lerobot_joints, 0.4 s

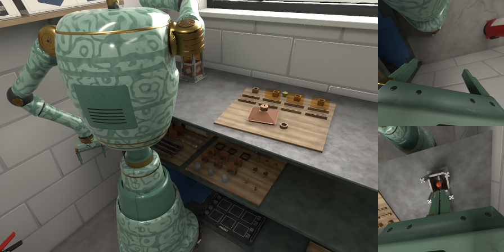R joints 107 -3 -101 57 146 -107 121, 509 42 1133, -9 4 -100, 48 88 -1, 1. L joints -10 52 -55 97 33 -55 104, 131 325 646, 1 1 -100, -56 83 0, 110. Torso joints 402. Base. Camera -817 -393 1497, 82 16 -54, 16 -99 -6
{"right_j1.pos": 107.0, "right_j2.pos": -2.9, "right_j3.pos": -100.8, "right_j4.pos": 56.8, "right_j5.pos": 146.4, "right_j6.pos": -107.3, "right_j7.pos": 121.1, "right_grip.pos": 1, "left_j1.pos": -9.7, "left_j2.pos": 51.8, "left_j3.pos": -54.8, "left_j4.pos": 96.7, "left_j5.pos": 33.2, "left_j6.pos": -54.7, "left_j7.pos": 103.7, "left_grip.pos": 100, "t1.pos": 401.5, "forward.pos": 0.0, "left.pos": 0.0, "turn_left.pos": 0.0}

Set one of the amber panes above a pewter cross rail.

{"right_j1.pos": 106.4, "right_j2.pos": -2.9, "right_j3.pos": -100.9, "right_j4.pos": 57.0, "right_j5.pos": 145.0, "right_j6.pos": -106.2, "right_j7.pos": 120.7, "right_grip.pos": 0, "left_j1.pos": -9.7, "left_j2.pos": 51.8, "left_j3.pos": -54.8, "left_j4.pos": 96.7, "left_j5.pos": 33.2, "left_j6.pos": -54.7, "left_j7.pos": 103.7, "left_grip.pos": 100, "t1.pos": 401.6, "forward.pos": 0.0, "left.pos": 0.0, "turn_left.pos": 0.0}
